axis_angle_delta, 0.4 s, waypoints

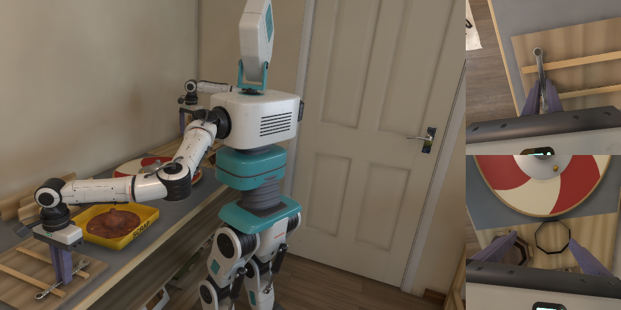R 587 -93 161, 0 0 -100, 99 12 0, 128. L 25 729 30, 0 1 -100, 91 41 1, 14. Base. Camera -810 904 684, 68 -64 -35, -67 -74 5

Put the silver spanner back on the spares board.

right position: 0.0 0.0 0.0
left position: -0.1 0.1 -0.1; gripper: 3.4
